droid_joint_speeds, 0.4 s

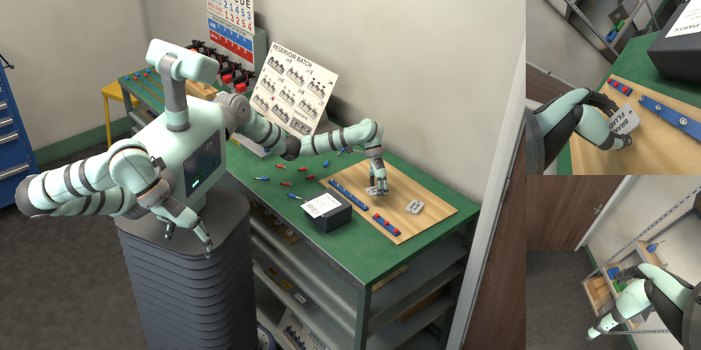R joints 44 126 -11 98 150 -94 41, 356 -433 504, 0 0 -100, 100 0 0, 81, tips 13 -10 103, 18 89 104, 3 90 105. L joints 22 35 21 83 93 -110 -15, 480 427 60, 0 0 -100, -75 66 0, 41, tips 12 -11 104, 21 -64 105, 5 -65 105. Torso joints 310. Base. Camera 901 -1059 1284, -40 69 -60, 88 48 -4

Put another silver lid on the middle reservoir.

[0.00, 0.00, 0.00, 0.00, 0.00, 0.00, 0.00, 0.00, 0.000, 0.000, 0.000, 0.000, 0.000, 0.000, 0.000, 0.000, 0.000, 0.00, 0.01, 0.00, 0.01, 0.01, -0.01, 0.01, 0.69, 0.002, -0.011, -0.001, -0.001, 0.006, -0.002, 0.000, 0.003, -0.001, 0.000, 0.000, 0.000, 0.000]
